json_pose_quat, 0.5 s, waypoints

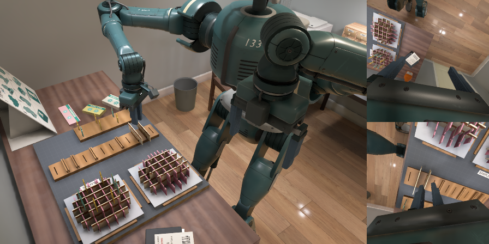R 350 -205 128, 3 2 -100, 91 41 4, 18. L 395 284 382, 0 0 -100, 0 100 0, 110. Base. Camera 778 477 771, -53 -56 -64, -73 69 0
{"right": {"position": [0.350, -0.205, 0.128], "rotation": [0.007, 0.541, 0.841, 0.018], "gripper": 0.018}, "left": {"position": [0.395, 0.284, 0.382], "rotation": [0.000, -0.001, 1.000, -0.001], "gripper": 0.110}, "base": [0.000, 0.000, 0.000]}

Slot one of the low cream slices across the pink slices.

{"right": {"position": [0.316, -0.262, 0.109], "rotation": [-0.015, 0.691, 0.722, 0.026]}}
